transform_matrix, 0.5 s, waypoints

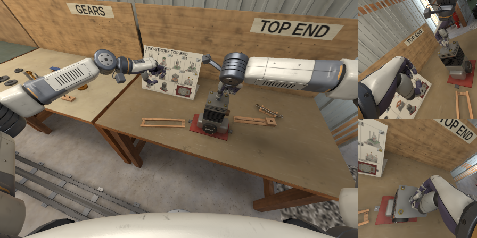R 590 -190 244, 11 13 -98, 76 -65 0, 7, tips 16 30 124, 16 61 125, 6 45 62, -10 42 56, -22 42 51. L 639 85 292, 22 -45 -87, -38 78 -50, 10, tips 18 -29 106, 18 -65 108, 6 -44 74, -10 -40 66, -21 -39 59. Base. Head 0 50. Camera 126 1 633, 64 0 -77, 0 -100 0
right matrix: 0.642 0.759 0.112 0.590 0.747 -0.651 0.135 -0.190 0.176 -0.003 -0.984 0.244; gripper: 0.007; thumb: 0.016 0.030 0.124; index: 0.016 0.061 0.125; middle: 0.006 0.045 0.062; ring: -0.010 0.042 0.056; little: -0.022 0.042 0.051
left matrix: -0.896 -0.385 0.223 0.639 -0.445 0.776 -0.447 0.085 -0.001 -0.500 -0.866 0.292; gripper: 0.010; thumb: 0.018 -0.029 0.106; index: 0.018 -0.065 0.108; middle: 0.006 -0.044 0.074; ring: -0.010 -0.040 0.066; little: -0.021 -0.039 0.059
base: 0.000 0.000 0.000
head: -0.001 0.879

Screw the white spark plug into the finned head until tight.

right matrix: 0.984 0.054 0.170 0.590 0.054 -0.999 0.006 -0.191 0.170 0.004 -0.985 0.244; gripper: 0.000; thumb: 0.015 0.032 0.123; index: 0.016 0.059 0.124; middle: 0.006 0.045 0.063; ring: -0.010 0.043 0.056; little: -0.021 0.041 0.052
left matrix: -0.896 -0.385 0.223 0.639 -0.445 0.776 -0.447 0.084 0.000 -0.500 -0.866 0.292
head: -0.002 0.879
